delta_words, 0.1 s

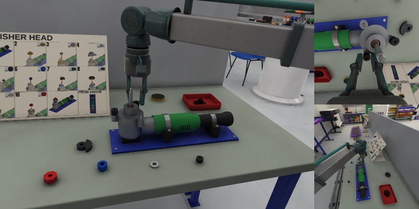R -45 282 606, 0 100 0, -98 0 -22, 23. Base. Camera 403, 3 44 90, 100 -7 0

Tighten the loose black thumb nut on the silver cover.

R down 2 ccw 3 close 7 B500500500
